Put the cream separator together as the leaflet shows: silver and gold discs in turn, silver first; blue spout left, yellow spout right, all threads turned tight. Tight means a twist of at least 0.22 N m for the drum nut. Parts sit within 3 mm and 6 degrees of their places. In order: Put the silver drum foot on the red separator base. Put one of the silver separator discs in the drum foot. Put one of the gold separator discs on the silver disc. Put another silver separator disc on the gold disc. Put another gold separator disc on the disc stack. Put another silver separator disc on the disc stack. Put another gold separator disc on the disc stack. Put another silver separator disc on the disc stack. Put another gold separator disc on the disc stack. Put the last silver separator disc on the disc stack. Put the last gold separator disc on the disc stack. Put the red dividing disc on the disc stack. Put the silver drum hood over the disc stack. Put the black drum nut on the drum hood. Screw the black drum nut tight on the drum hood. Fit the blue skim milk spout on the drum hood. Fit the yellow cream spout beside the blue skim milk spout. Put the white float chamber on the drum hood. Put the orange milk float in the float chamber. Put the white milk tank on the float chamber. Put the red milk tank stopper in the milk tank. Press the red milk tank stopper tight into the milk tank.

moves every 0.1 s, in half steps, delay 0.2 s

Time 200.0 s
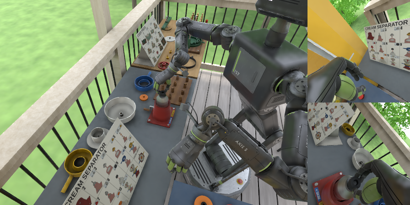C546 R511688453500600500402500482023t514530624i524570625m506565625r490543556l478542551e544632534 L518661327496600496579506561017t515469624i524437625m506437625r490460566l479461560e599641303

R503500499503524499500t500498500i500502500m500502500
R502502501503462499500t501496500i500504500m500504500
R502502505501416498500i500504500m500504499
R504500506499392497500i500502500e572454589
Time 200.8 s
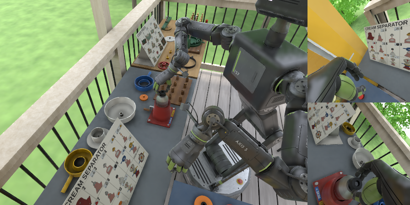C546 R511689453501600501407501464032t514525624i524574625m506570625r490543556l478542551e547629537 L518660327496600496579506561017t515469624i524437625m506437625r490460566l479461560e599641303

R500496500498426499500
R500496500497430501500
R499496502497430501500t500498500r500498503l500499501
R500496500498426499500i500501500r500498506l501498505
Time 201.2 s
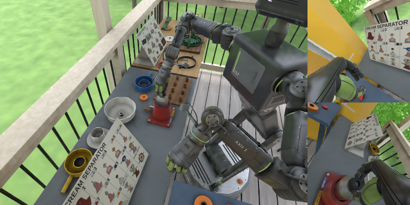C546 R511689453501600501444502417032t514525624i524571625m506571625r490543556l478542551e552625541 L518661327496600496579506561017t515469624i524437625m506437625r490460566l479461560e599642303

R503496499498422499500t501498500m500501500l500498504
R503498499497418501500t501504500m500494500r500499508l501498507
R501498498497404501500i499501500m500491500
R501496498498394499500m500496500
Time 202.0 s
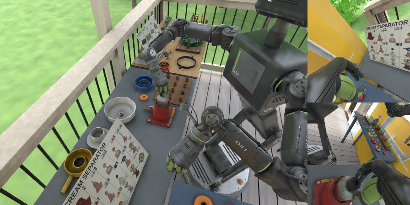C546 R510689453501600500559499419029t515527624i523573625m506567625r490540566l479539559e538629528 L518661327496600496579506561017t515469624i524437625m506437625r490460566l479461560e599641303

R505498504502594501500i500497500m500496499r500500497e553484557
R504498502502600501500t501508498i499496499m500497499r500500497l501501497
R504498500500592500500t502511498i499495500m500496499r500500497l500500498
R504500500499580502500t502512497i499494499m500494499r500500497l500500498
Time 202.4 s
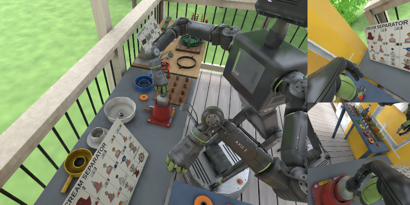C546 R510689454501600501528501404025t515529623i524571625m506565624r490540564l479539557e544627534 L518661327496600496579506561017t515469624i524437625m506437625r490460566l479461560e599641303

R503500499499574502500t503514496i499493499m500493498r500500497l500500498
R505500498500570500500t503515495i499492498l500501498
R505500498500570500500t503517495i499490498m499491497r500501497l500501498
R504500500502570501500l500501498
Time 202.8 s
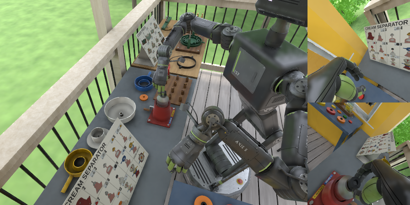C546 R510689454500600501467501406023t514530623i524571625m506565625r490540560l479539554e552625541 L518661327496600496579506561017t515469624i524437625m506437625r490460566l479461560e599641303

R504500500502572501500
R503500497502580501500
R501500498502590501500t504517495r499501499l500501499
R501500498502598501500
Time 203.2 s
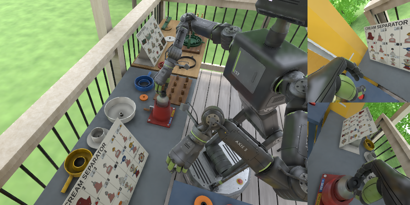C546 R511688453500600500424501435022t514530623i524570625m506564625r490541557l479541552e552626541 L518661327496600496579506561017t515469624i524437625m506437625r490460566l479461560e599641303

R503500497502610501500e421538417
R503500497502604501500t502510498i499495499m500496499
R501500498502578501500t500501500i500499500m500499500
R501500498503530499500t500498500i500502500m500502500r501500500l500499500
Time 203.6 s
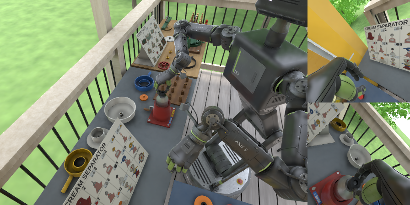C546 R511688453500600500400500501022t515530623i524570625m505564625r490541556l478542551e540633529 L518661327496600496579506561017t515469624i524437625m506437625r490460566l479461560e599641303

R502502501503468499500t501497500i500505500m500504500
R503502503501418498500t501497500m500504500
R505500504498394499500i500502500e570454588
R503496503497390501500i500497500m500502500
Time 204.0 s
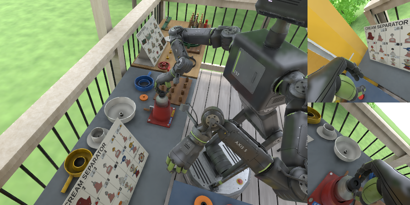C546 R510689452500600500403500523027t514527624i524572625m505566625r490541557l478541551e536636523 L518661327496600496579506561017t515469624i524437625m506437625r490460566l479461560e599641303

R501496503497402501500i500497500
R502496501498412499500
R500496500498420499500t500499500m500502500r500499501l501500501
R500496500497426501500e509480509
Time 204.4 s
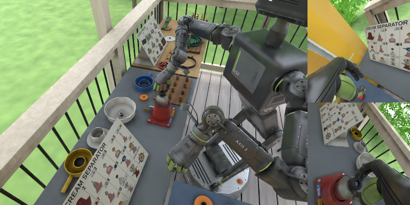C546 R511689453500600501413501450031t514525624i524572625m505570625r491541557l478541551e549628539 L518661327496600496579506561017t515469624i524437625m506437625r490460566l479461560e599641303

R500496500497428501500
R499496502497430501500t500499500r499499502l500499502
R502496501498428499500t501498500m501500500r499501505l500499505
R501496498498426499500r499501505
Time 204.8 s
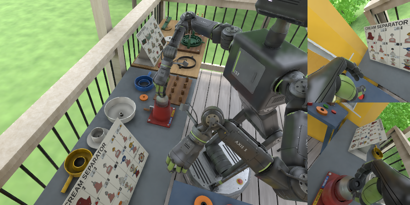C546 R511689453500600501454501411033t514524624i524572625m505572625r491540557l479541552e552624541 L518661327496600496579506561017t515469624i524437625m506437625r490460566l479461560e599641303

R501496498498422499500t501504500i500501500m501495500r500500507l501499506
R503498499499408502500t500504500
R503498499497394501500m500495500
R503498499498410499500t500500501m500501499
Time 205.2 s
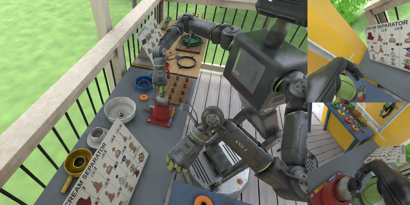C546 R510689454501600501507501400034t515523624i524572625m506571625r490541563l479539557e547626537 L518661327496600496579506561017t515469624i524437625m506437625r490460566l479461560e599641303

R503496499500438500500t500505499i500497500m500497499r500500499
R502496501500466500500t501512497i499493499m500494498r500500497l500500498
Rt501510497i499495499m500494498l501500497
R504498502t500506498r500500497
